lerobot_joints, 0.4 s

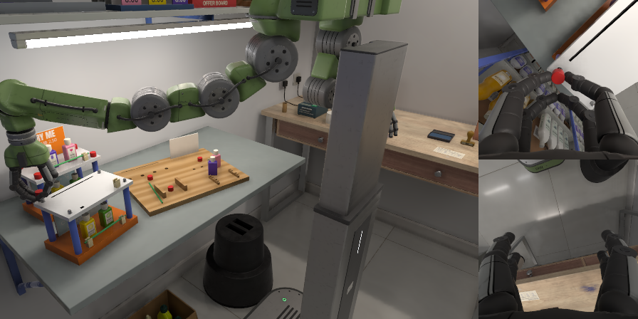R joints 100 -20 76 55 124 143 37, 10 -590 127, 0 0 -100, 97 -24 0, 126, tips 18 -74 147, 18 74 147, -18 74 147, -18 -74 147. L joints 53 56 12 35 133 130 136, 453 687 191, 0 0 -100, -56 -83 0, 15, tips 18 15 147, 18 -16 147, -18 -7 144, -18 6 144. Torso joints 843. Base. Camera -437 958 677, 57 -70 -44, -77 -64 2
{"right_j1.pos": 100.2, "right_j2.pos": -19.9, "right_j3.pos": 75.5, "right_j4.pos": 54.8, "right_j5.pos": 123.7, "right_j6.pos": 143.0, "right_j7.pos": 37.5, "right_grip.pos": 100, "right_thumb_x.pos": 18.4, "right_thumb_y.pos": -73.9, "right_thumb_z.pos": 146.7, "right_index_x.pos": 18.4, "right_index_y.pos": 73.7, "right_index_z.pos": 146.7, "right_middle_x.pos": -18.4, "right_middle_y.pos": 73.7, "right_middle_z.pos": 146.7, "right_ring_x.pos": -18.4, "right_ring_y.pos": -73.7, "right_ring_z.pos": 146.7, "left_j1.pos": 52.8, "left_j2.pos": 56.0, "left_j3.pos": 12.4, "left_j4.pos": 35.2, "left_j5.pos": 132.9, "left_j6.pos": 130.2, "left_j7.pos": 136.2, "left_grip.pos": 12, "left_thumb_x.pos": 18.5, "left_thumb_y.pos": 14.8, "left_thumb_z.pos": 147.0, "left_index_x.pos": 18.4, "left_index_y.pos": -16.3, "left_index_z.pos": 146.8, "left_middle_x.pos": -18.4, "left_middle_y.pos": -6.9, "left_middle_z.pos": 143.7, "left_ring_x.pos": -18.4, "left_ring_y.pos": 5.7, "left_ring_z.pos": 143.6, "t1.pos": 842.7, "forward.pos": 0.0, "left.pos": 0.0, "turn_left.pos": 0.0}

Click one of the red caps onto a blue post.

{"right_j1.pos": 100.2, "right_j2.pos": -19.9, "right_j3.pos": 75.5, "right_j4.pos": 54.8, "right_j5.pos": 123.7, "right_j6.pos": 143.0, "right_j7.pos": 37.4, "right_grip.pos": 100, "right_thumb_x.pos": 18.4, "right_thumb_y.pos": -73.8, "right_thumb_z.pos": 146.7, "right_index_x.pos": 18.4, "right_index_y.pos": 73.6, "right_index_z.pos": 146.7, "right_middle_x.pos": -18.4, "right_middle_y.pos": 73.6, "right_middle_z.pos": 146.7, "right_ring_x.pos": -18.4, "right_ring_y.pos": -73.6, "right_ring_z.pos": 146.7, "left_j1.pos": 52.7, "left_j2.pos": 55.4, "left_j3.pos": 13.0, "left_j4.pos": 35.6, "left_j5.pos": 132.6, "left_j6.pos": 130.8, "left_j7.pos": 135.9, "left_grip.pos": 0, "left_thumb_x.pos": 18.5, "left_thumb_y.pos": 4.6, "left_thumb_z.pos": 142.8, "left_index_x.pos": 18.4, "left_index_y.pos": -1.9, "left_index_z.pos": 140.8, "left_middle_x.pos": -18.4, "left_middle_y.pos": -2.0, "left_middle_z.pos": 141.7, "left_ring_x.pos": -18.4, "left_ring_y.pos": 1.1, "left_ring_z.pos": 141.7, "t1.pos": 842.7, "forward.pos": 0.1, "left.pos": -0.1, "turn_left.pos": 0.0}
